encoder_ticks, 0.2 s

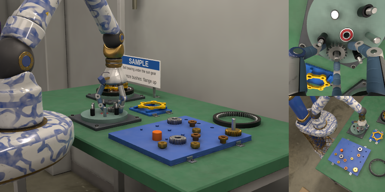R joints -18 36 2 105 -2 40 -65, 490 152 861, -1 -1 -100, 7 100 -1, 58, tips 0 -36 147, 31 18 146, -33 19 146. Torso joints 527. Base. Camera -350 -1003 1223, 63 74 -22, 76 -65 0
1840,2453,2066,3245,2028,2501,1310,58,0,-36,147,31,18,146,-33,19,146,527,0,0,2048

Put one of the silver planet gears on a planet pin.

1848,2419,2069,3236,2028,2544,1303,60,0,-37,146,31,18,146,-34,20,147,527,0,0,2048
